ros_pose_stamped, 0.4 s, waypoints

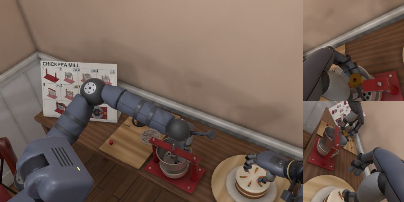R 584 -263 228, 3 34 -94, 7 94 34, 36, tips 15 21 124, 24 73 126, 6 72 125, -10 40 66, -21 39 60. L 549 -8 208, -1 0 -100, -85 -52 0, 21, tips 15 -27 124, 24 -63 125, 6 -64 125, -10 -43 56, -22 -42 50. Camera -11 -473 1096, 49 56 -67, 70 -71 -9
right_pose: {position: {x: 0.5843, y: -0.2633, z: 0.2281}, orientation: {x: 0.038, y: 0.984, z: 0.173, w: 0.008}}
right_gripper: {position: 0.0360}
right_thumb: {thumb_x: 0.0152, thumb_y: 0.0213, thumb_z: 0.1241}
right_index: {index_x: 0.0236, index_y: 0.0726, index_z: 0.1256}
right_middle: {middle_x: 0.0062, middle_y: 0.0720, middle_z: 0.1250}
right_ring: {ring_x: -0.0102, ring_y: 0.0399, ring_z: 0.0660}
right_little: {little_x: -0.0212, little_y: 0.0390, little_z: 0.0595}
left_pose: {position: {x: 0.5490, y: -0.0081, z: 0.2080}, orientation: {x: -0.872, y: 0.490, z: 0.004, w: 0.000}}
left_gripper: {position: 0.0213}
left_thumb: {thumb_x: 0.0153, thumb_y: -0.0272, thumb_z: 0.1242}
left_index: {index_x: 0.0241, index_y: -0.0631, index_z: 0.1251}
left_middle: {middle_x: 0.0060, middle_y: -0.0639, middle_z: 0.1250}
left_ring: {ring_x: -0.0100, ring_y: -0.0427, ring_z: 0.0558}
left_little: {little_x: -0.0220, little_y: -0.0419, little_z: 0.0504}

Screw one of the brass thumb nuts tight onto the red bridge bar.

right_pose: {position: {x: 0.5839, y: -0.2627, z: 0.2286}, orientation: {x: 0.038, y: 0.984, z: 0.174, w: 0.008}}
right_thumb: {thumb_x: 0.0154, thumb_y: 0.0214, thumb_z: 0.1241}
right_index: {index_x: 0.0232, index_y: 0.0733, index_z: 0.1258}
right_middle: {middle_x: 0.0055, middle_y: 0.0724, middle_z: 0.1250}
right_ring: {ring_x: -0.0102, ring_y: 0.0408, ring_z: 0.0663}
right_little: {little_x: -0.0209, little_y: 0.0389, little_z: 0.0596}
left_pose: {position: {x: 0.5529, y: -0.0381, z: 0.2000}, orientation: {x: -0.887, y: 0.462, z: 0.001, w: 0.000}}
left_gripper: {position: 0.0071}
left_thumb: {thumb_x: 0.0169, thumb_y: -0.0471, thumb_z: 0.1184}
left_index: {index_x: 0.0219, index_y: -0.0535, index_z: 0.1222}
left_middle: {middle_x: 0.0062, middle_y: -0.0539, middle_z: 0.1212}
left_ring: {ring_x: -0.0105, ring_y: -0.0421, ring_z: 0.0565}
left_little: {little_x: -0.0213, little_y: -0.0411, little_z: 0.0508}
